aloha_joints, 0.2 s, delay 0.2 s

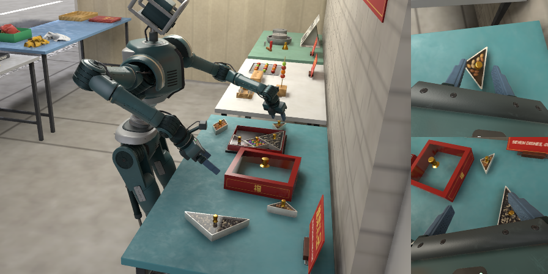R joints 35 113 -63 117 -40 21 -56, 388 -439 207, 63 33 -70, 47 -88 1, 110. L joints 55 44 -65 78 -151 89 100, 564 414 78, 24 56 -79, 92 -39 1, 52. Torso joints 456. Base. Camera 658 -1761 903, -20 89 -41, 97 23 3
[0.957, 0.769, -1.140, 1.367, -2.633, 1.556, 1.744, 0.47, 0.615, 1.975, -1.098, 2.048, -0.704, 0.366, -0.977, 1.00, 0.456, 0.000, 0.000, 0.000]

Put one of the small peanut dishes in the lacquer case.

[0.931, 0.750, -1.152, 1.280, -2.654, 1.471, 1.733, 0.11, 0.616, 1.975, -1.099, 2.049, -0.703, 0.366, -0.978, 1.00, 0.456, 0.000, 0.000, 0.000]
